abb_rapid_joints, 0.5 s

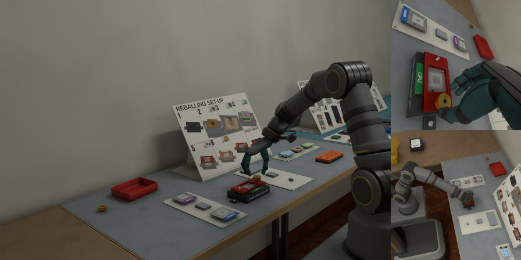R joints 26 21 -2 100 44 59 -102, 481 -97 67, 0 -1 -100, 62 78 0, 32, tips 13 17 105, 18 62 105, 3 61 105. Torso joints 391. Base. Camera -229 838 487, 71 -67 -23, -69 -72 -5
MoveAbsJ [25.8,20.9,-1.5,99.6,43.6,59.4,-101.8], vmax, fine, tool0;
g_MoveTo 32.3;
Set_thumb [12.7,16.7,104.7];
Set_index [17.7,61.8,105.4];
Set_middle [3.2,61.5,105.5];
Set_torso [390.8];
Set_base [0.0,0.0,0.0];

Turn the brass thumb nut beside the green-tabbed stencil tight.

MoveAbsJ [23.8,46.9,6.3,60.1,18.2,102.4,-141.5], vmax, fine, tool0;
g_MoveTo 32.4;
Set_thumb [12.1,17.2,104.7];
Set_index [18.1,61.4,105.6];
Set_middle [3.2,61.3,105.4];
Set_base [0.1,0.0,0.0];
